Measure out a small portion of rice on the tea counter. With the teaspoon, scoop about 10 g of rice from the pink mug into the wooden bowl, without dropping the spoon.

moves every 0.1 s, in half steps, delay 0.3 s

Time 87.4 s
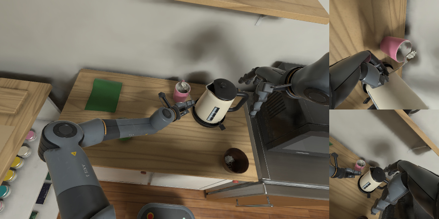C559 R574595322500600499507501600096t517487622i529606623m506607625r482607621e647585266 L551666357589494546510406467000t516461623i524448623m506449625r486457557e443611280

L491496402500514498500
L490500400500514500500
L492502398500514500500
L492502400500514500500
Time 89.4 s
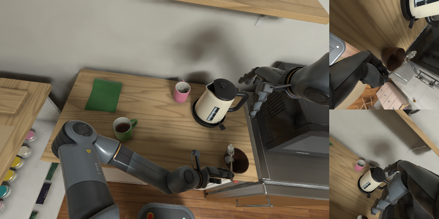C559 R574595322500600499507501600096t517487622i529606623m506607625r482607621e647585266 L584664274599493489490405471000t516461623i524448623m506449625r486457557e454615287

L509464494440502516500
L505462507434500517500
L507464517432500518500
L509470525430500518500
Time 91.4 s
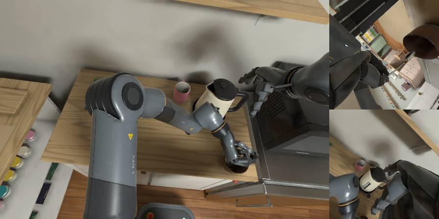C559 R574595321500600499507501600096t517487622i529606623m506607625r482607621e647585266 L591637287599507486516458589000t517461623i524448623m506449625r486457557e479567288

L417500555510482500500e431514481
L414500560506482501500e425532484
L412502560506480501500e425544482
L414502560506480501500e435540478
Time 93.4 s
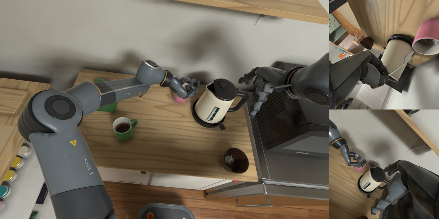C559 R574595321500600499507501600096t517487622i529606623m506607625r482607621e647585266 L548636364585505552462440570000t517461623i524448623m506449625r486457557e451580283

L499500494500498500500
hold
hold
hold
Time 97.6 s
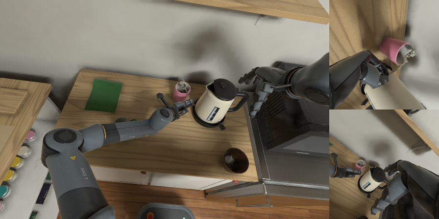C559 R574595321500600499507501600096t517487622i529606623m506607625r482607621e647585266 L550669361588491547508406467000t517461623i524448623m506449625r486457557e444618279

hold
hold
hold
hold
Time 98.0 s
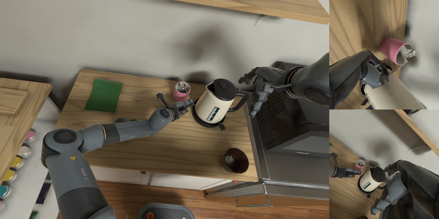C559 R574595321500600499507501600096t517487622i529606623m506607625r482607621e647585266 L550669361588491547508406467000t517461623i524448623m506449625r486457557e443618279

hold
hold
hold
hold
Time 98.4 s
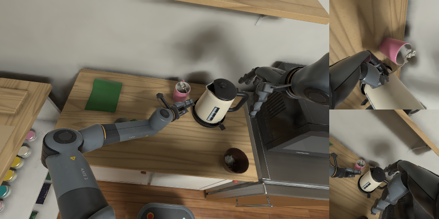C559 R574595321500600499507501600096t517487622i529606623m506607625r482607621e647585266 L550669361588491547508406467000t517461623i524448623m506449625r486457557e443618279

L504494487502502502500
L506488476
L507482462504504501500e498500498
L506480446504506501500
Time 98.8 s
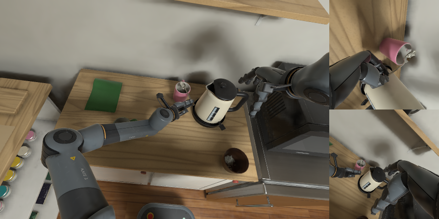C559 R574595322500600499507501600096t517487622i529606623m506607625r482607621e647585266 L550668360588491547508406467000t517461623i524448623m506449625r486457557e443618279

L500484427502508500500
L495490413500510500500
L493498404500512500500
L492500400500514500500
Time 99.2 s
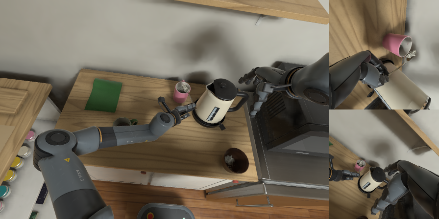C559 R574595321500600499507501600096t517487622i529606623m506607625r482607621e647585266 L551664349590491543507407464000t517461623i524448623m506449625r486457557e439615275

L492502398500516500500
L492502400500516500500
L497502403500514498500
L506502405500516498500
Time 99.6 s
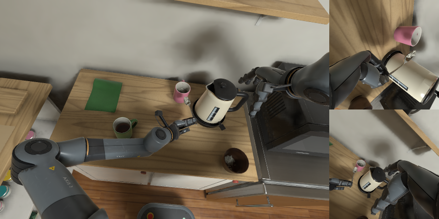C559 R573595321500600499507501600096t517487622i529606623m506607625r482607621e647585266 L549663328594491534504407464000t517461623i524448623m506449625r486457557e430613267

L522504414500518500500
L536504426500518500500
L552504433500518500500
L560504435500518500500
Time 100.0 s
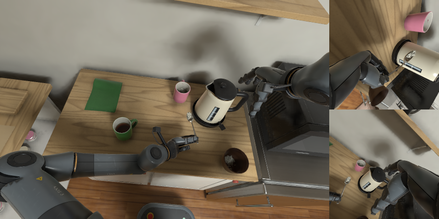C559 R573595321500600499507501600096t517487622i529606623m506607625r482607621e647585266 L550663310596490525500406465000t517461623i524448623m506449625r486457557e426614261

L563504439500518502500e540518547
L564504440500520502500e546518548
L564504440500520500500e551512551
L562506441500518500500
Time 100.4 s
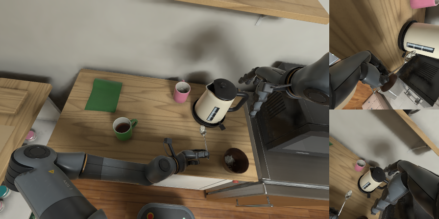C559 R574595322500600499507501600096t517487622i529606623m506607625r482607621e647585266 L561664295599490512495406465000t517461623i524448623m506449625r486457557e430616266

L562504443500518500500
L562504445498518502500
L559500448493516504500
L549494451486514503500
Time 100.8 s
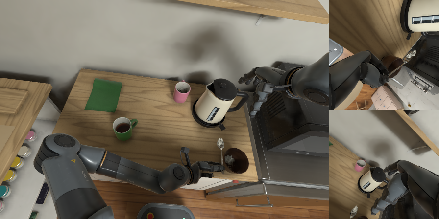C559 R573595321500600499507501600096t517487622i529606623m506607625r482607621e647585266 L575664282599490498490407466000t517461623i524448623m506449625r486457557e441620276

L535484462471510506500
L524474475455508511500
L512466489444504515500
L507462503436502517500
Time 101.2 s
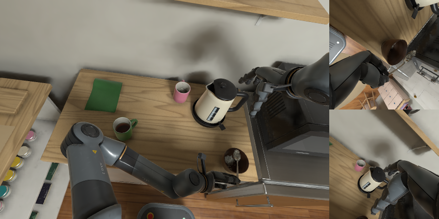C559 R574595321500600499507501600096t517487622i529606623m506607625r482607621e647585266 L588663270599491487489403480000t517461623i524448623m506449625r486457557e456618287

L507462513434500517500
L506466521432500518500
L508472529432500518500
L511478536432500516500
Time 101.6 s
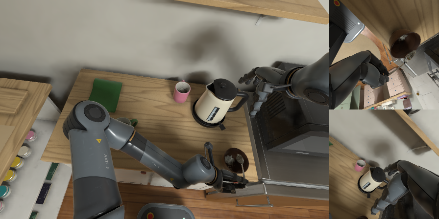C559 R574595321500600499507501600096t517487622i529606623m506607625r482607621e647585266 L589656270599496487499402520000t517461623i524448623m506449625r486457557e461601291

L512482542432500516500e581434496
L511486547434500517500
L512488549438500516500
L512490549440500514500
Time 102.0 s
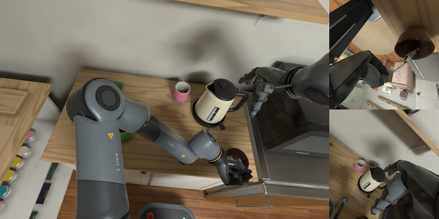C559 R574595321500600499507501600096t517487622i529606623m506607625r482607621e647585266 L592650278599503487511431571000t517461623i524448623m506449625r486457557e476574290

L511494545445500513500e558536515
L509500537455500511500
L509500525469500506500
L505502513480500504500
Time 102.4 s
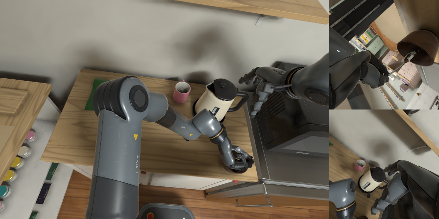C559 R574595322500600499507501600096t517487622i529606623m506607625r482607621e647585266 L594648290598509485517471594000t517461623i524448623m506449625r486457557e488574292

L501502504
L500502498498498500500e504526507
L499502496
hold
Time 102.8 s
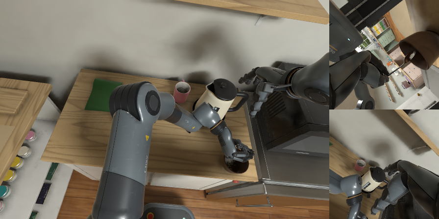C559 R574595322500600499507501600096t517487622i529606623m506607625r482607621e647585266 L596648294598511483519488598000t517461623i524448623m506449625r486457557e492579293

hold
hold
hold
hold
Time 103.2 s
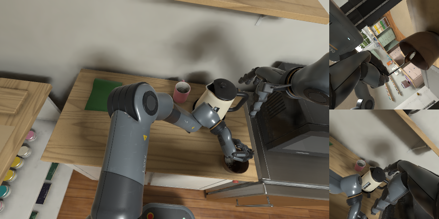C559 R574595321500600499507501600096t517487622i529606623m506607625r482607621e647585266 L595648294598511483518489598000t517461623i524448623m506449625r486457557e491580293

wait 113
Lt503472487e500530508
Le474556513
Le462578516
L498502498498500500500e464582511
Le469584506
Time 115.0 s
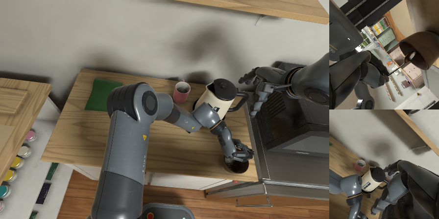C559 R574595321500600499507501600096t517487622i529606623m506607625r482607621e647585266 L596648294598511483518489598000t517461623i524448623m506449625r486457557e490581294

Re490510512 Le476586503
Le481586498
L499502496e489580494
L499504496e496580491
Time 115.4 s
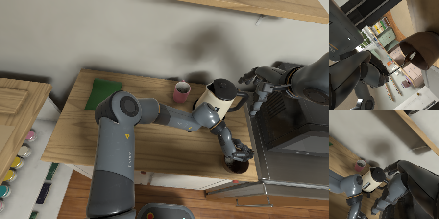C559 R573595321500600499507501600096t517487622i529606623m506607625r482607621e647585266 L595648294598511483518489598000t516461623i524449623m506449625r486457557e478600295

Le504582487
L498496492504500499500e502562487
L497482486509500496500e499524494
L495462483517500495500e490490500
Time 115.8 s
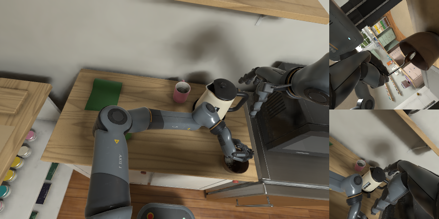C559 R574595321500600499507501600096t517487622i529606623m506607625r482607621e647585266 L595648294598511483518489598000t516461623i524449623m506449625r486457557e474612294

L490448480523498493500
L481442485519490494500
L471442500511480494500
L459452520496466493500
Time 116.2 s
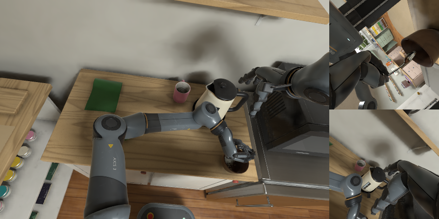C559 R574595322500600499507501600096t517487622i529606623m506607625r482607621e647585266 L595642292598509485517479596000t516461623i524449623m506449625r486457557e469616292

L447464541480452492500
L438476557466444492500
L429484565460442494500
L419492567456440494500
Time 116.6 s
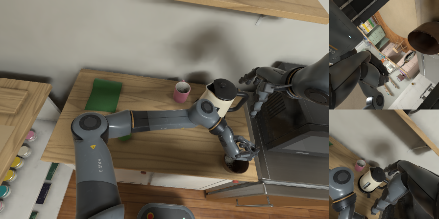C559 R574595321500600499507501600096t517487622i529606623m506607625r482607621e647585266 L587630295600505506496476597000t516461623i524449623m506449625r486457557e453615286

L411498567452440493500
L405504564452442493500
L398508561452444493500
L392512554451446491500
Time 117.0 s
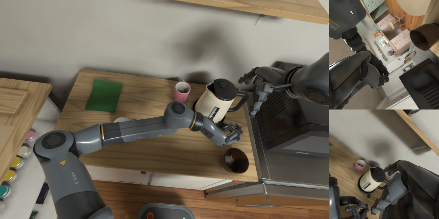C559 R573595322500600499507501600096t517487622i529606623m506607625r482607621e647585266 L571627312588510546453506588000t516461623i524449623m506449625r486457557e435619271

L389518548451448491500
L384522541449448492500
L383524536451450491500
L379526528453452491500
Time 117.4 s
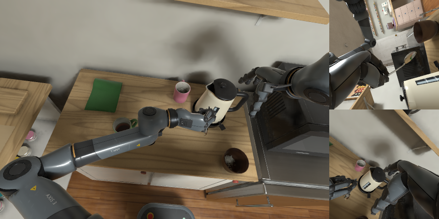C559 R573595321500600499507501600096t517487622i529606623m506607625r482607621e647585266 L547629326564530571424537554000t516461623i524449623m506449625r486457557e423621252

L378528520453452489500
L376530510453452489500
L374530503451452489500
L371530495453452489500
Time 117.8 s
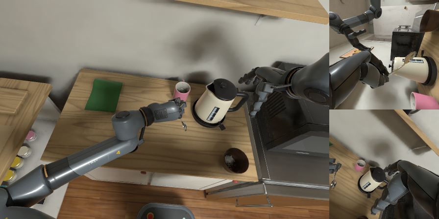C559 R573595321500600499507501600096t517487622i529606623m506607625r482607621e647585266 L521635334540555574415553507000t516461623i524449623m506449625r486457557e416617235

Re494508509 L371528489455452489500e496440458
Re494508509 L378526483455454489500e499444465
L386524478457456488500e503456473
L391524473457458490500e502478477
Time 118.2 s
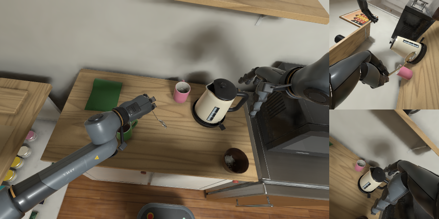C559 R573595321500600499507501600096t517487622i529606623m506607625r482607621e647585266 L493643335521577560426552459000t516461623i524449623m506449625r486457557e414605220

L387524467455454489500t505472487e503492483
Re495500505 L382522460453450489500
L381520454451448489500e500516492
Re495504507 L381518446449446488500e500514498
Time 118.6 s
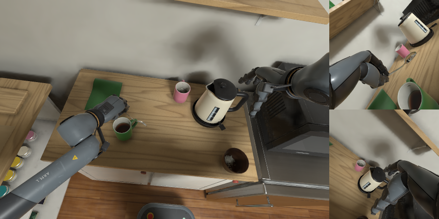C559 R574595321500600499507501600096t517487622i529606623m506607625r482607621e647586266 L469650330512593536449537422000t516461623i524449623m506449625r486457557e414602208

L391518442449446488500e497496507
L398520441449446492500e497500517
L411520444454452493500e494490524
L429526451460460494500
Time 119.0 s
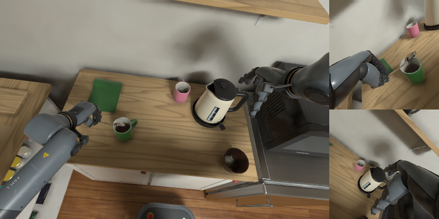C559 R573595321500600499507501600096t517487622i529606623m506607625r482607621e647585266 L443655319513599504486506401000t517461623i524449623m506449625r486457557e415607201

L449536461471470496500
L468546474482480500500
L485556485490490500500
L494562491
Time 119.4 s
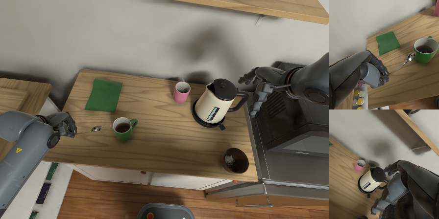C559 R573595321500600499507501600096t517487622i529606623m506607625r482607621e647585266 L426660307521595478518474405000t517461623i524449623m506449625r486457557e415607200

L499562494500498500500
L501558496
L503552495e494478542
L503546493
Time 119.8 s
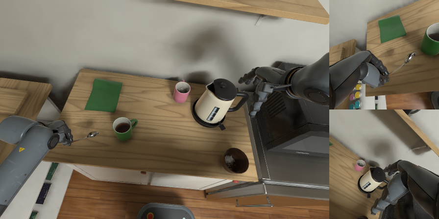C559 R573595321500600499507501600096t517487622i529606623m506607625r482607621e647585266 L423672305523593473524467409000t517461623i524449623m506449625r486457557e415606202

L503534493
L504520497
L505510495500502500500
hold
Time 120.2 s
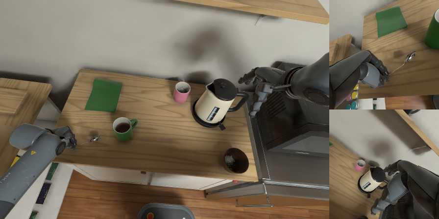C559 R573595321500600499507501600096t517487622i529606623m506607625r482607621e647585266 L423682305523593473525467409000t517461623i524449623m506449625r486457557e415605204

hold
hold
L503500495
hold
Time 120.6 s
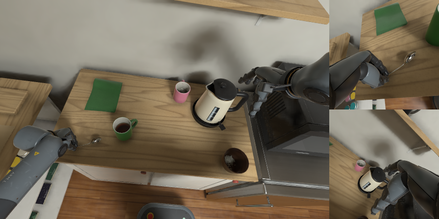C559 R573595321500600499507501600096t517487622i529606623m506607625r482607621e647585266 L423685305523593473525467409000t517461623i524449623m506449625r486457557e414605205

L503504495
L505508495
L505508495
L503508495
L503508495
L505506495
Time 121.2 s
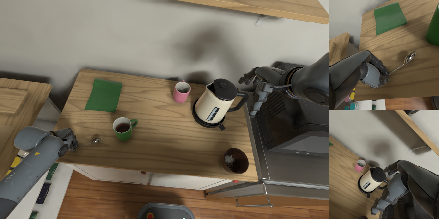C559 R573595321500600499507501600096t517487622i529606623m506607625r482607621e647585266 L423686305523593473525467409000t517461623i524449623m506449625r486457557e414605205

L505506495
L505506495
L503504495
R501502496 L503498495
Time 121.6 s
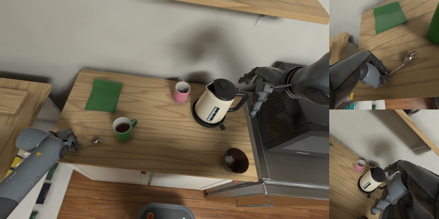C559 R573595321500600499507501600096t517487622i529606623m506607625r482607621e647585266 L423688305523593473525467409000t517461623i524449623m506449625r486457557e414604206

hold
hold
hold
hold
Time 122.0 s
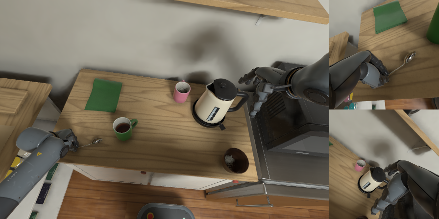C559 R573595321500600499507501600096t517487622i529606623m506607625r482607621e647585266 L423688305523593473525467409000t517461623i524449623m506450624r486457557e414604206

hold
Lt504473488i499516492m500511494
Lt502486495i499508496m500505497
L505498493t500501500i500499500m500501500
Lm500499500
Lt500502500i500499500m500498500
Lt500501500i500499500m500497500
Lt500503500i500497500m500496500
